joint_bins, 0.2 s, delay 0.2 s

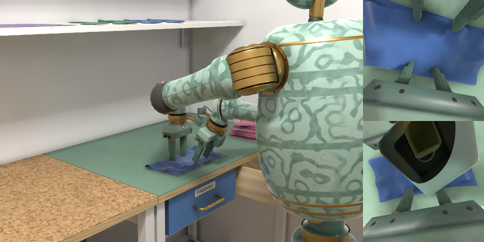R joints 52 6 -70 99 57 -114 98, 469 42 831, 45 9 -89, 22 -98 1, 51. L joints 78 9 -85 59 102 -97 -88, 570 65 814, -1 0 -100, -22 97 0, 48. Torso joints 304. Base. Camera -604 985 1312, 76 -61 -24, -62 -78 0

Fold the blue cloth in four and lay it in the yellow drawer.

128 128 128 128 128 128 128 119 128 127 129 125 128 128 126 112 128 128 128 128
